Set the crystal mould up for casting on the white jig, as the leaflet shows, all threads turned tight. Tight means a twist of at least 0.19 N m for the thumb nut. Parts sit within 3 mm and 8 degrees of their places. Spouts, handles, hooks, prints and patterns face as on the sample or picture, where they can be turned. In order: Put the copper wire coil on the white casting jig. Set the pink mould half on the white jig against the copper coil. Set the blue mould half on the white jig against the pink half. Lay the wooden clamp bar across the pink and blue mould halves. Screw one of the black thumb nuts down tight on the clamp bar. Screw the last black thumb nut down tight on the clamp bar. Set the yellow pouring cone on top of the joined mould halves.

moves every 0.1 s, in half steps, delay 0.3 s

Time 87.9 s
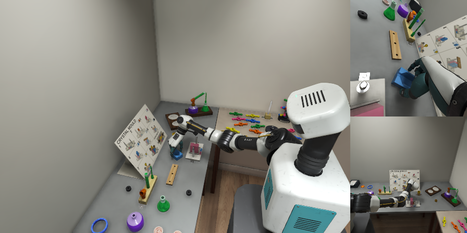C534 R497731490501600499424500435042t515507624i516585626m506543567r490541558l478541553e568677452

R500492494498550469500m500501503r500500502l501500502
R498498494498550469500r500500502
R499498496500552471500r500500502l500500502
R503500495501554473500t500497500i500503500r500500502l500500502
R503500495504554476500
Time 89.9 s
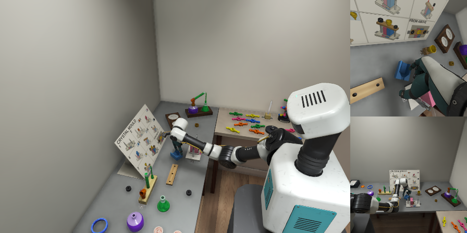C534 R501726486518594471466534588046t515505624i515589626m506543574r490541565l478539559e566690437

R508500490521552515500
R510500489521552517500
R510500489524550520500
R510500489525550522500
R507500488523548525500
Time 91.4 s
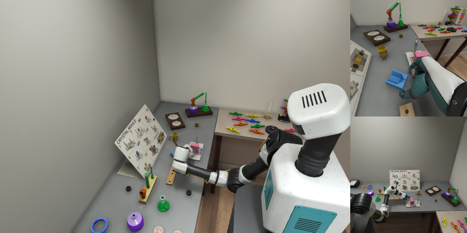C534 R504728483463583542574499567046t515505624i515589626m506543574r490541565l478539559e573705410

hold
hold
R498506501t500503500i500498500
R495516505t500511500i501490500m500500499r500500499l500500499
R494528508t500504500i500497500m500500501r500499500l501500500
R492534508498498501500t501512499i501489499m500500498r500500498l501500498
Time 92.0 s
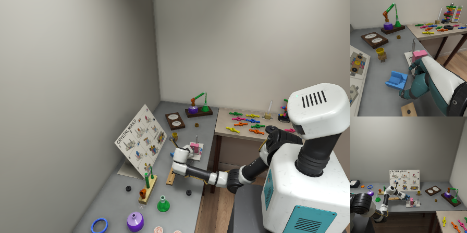C534 R504729483463582544576500565045t515505624i515588626m506543574r490541565l478539559e572705410

R493532506t500503500i500496500m500500501r500500501l500500501
R495522505t500503500i500495500
R498514501t499504500i500493500m500500501r500500501l500500501
Rt500515498i501484498m500500497r500500498l500500498
R501500498t501525495i502475495r500500497l501500497
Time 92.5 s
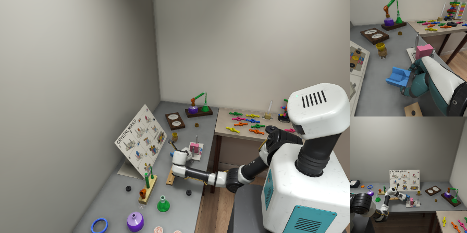C534 R502736485462582543576500566032t516514624i515580625m506543574r490540565l479539559e571705411

R501498498t501525495i502475494m500500497r500500497
R501484498499498498500t501527494i503473493m500500497r500500497l501501497
R502466499501496496500m500500497r500500497
R507438504505488486500t501525495i503476495m500500497r500500497l500500498
R514420507506478476500t502522496i502478496m500500497r500500497l500500498
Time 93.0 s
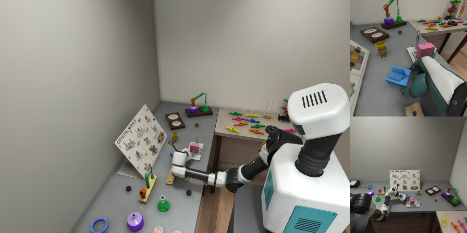C534 R502737485462582543575500566030t515515624i515577625m506544570r490540562l479540556e571704411

R519422509508468467500t502520496i502481496m500500497l500500498
R520434511510464460500t502517497i502483497m500500497r500501497l500501498
R520448513511462458500t501515498i501485498m500500497l500501498
R520454511510462458500t501514498i501486498m500501498
R520458511510462458500t501515498i501485498r499501499l500501499
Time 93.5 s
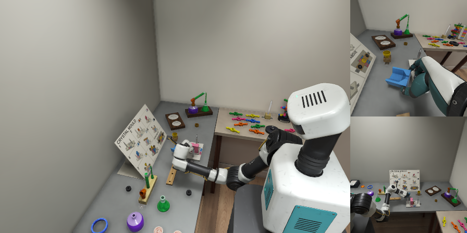C534 R505721488473587540557481580030t515515624i515577625m506544565r491541558l479540553e574704414

R520460511511462458500m500501499
R520466511511462458500r499502499
R521468509510462458500
R519470509510462458500
R521470509511462458500
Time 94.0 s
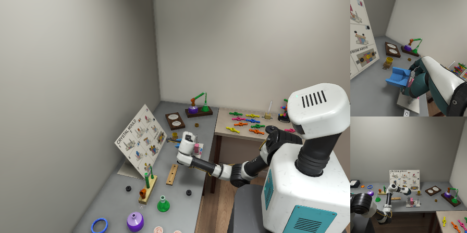C534 R511711491493590543516459590031t515515624i515578626m506545563r490542556l478542551e580705419

R521472509511462458500t501514498i501486498
R521474509510460458500
R522476511510462458500
R522476511510462458500
R521478509510462458500
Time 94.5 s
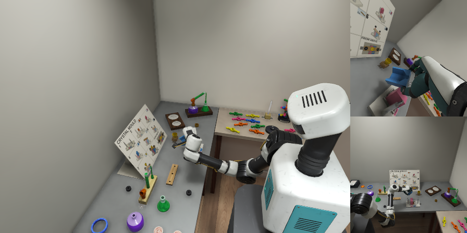C534 R517704495511585551469454583031t515515624i514578626m506545563r490543556l478542551e589704425

R521480509510462458500
R521484509510462458500
R521486509510462458500
R523490508510462458500
R523496508510462458500
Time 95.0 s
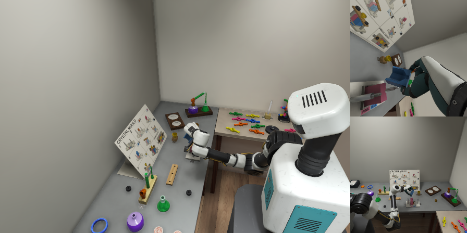C534 R522699498521574564428468562031t515515624i514578626m506545563r490543556l478542551e601700435

R520506507510464460500
R518518506507468465500
R514526505506478476500
R507528502503486487500
R502520499
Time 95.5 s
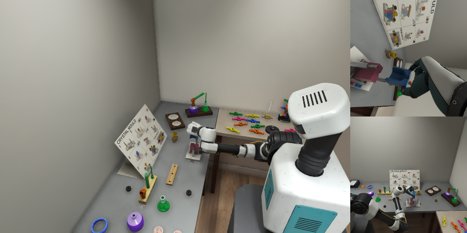C534 R528700501523560577406494533031t515515624i514578626m506545563r490543556l478542551e616689446

R499508498
R498500499500500500500
hold
hold
Rt499513498i502486498
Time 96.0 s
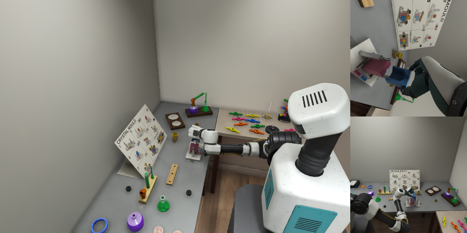C534 R529705502521558579404500527031t515515624i514578626m506545563r490543556l478542551e619688447

hold
R499496496
R499498496t500516498i502484497
R498504499502500499500t501517498i502483497
R498514499
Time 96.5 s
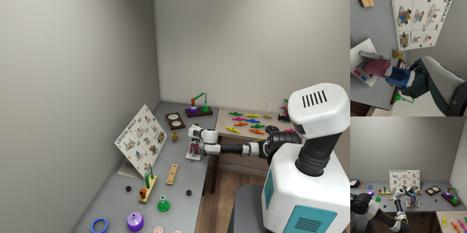C534 R529705502522558579404500527031t514515624i515578626m506545563r490543556l478542551e619688446

R498532499t502519497i502483497
R499548496t502518497
R499554496t501517497
R499554496
R499542496
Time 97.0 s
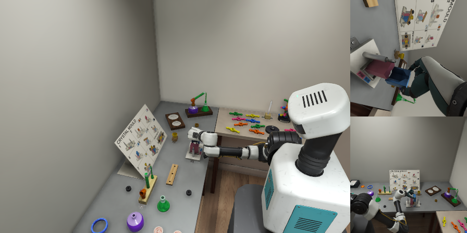C534 R529711502522557579404500527031t514515624i516577626m506545563r490543556l478542551e618693441

R499528496t501519497
R499520498
R499514498
R501508498
hold
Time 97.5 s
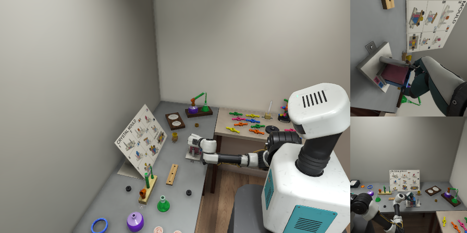C534 R528722502522557579404500527031t515515624i516577626m506545563r490543556l478542551e617698435

R501498498499500498500
R499498498
hold
hold
Rt501509499i501491499
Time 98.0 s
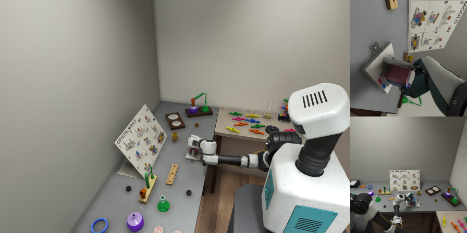C534 R528723502522557579404500527031t515515624i515577626m506545563r490543556l478542551e616698434

R500496500t500499500i500499500
Rt500498500i500502500
R499494498t500496500i500504500
R498486492t500493500i500508500m500499503r500499502l500499501
R494472485t500494500m500499507r501497503l500500503
R485450473500502500500t500497500i500503500m500498507r500499505l500499503
R472438466t500504500i500496500m500500508r500499509l501498507
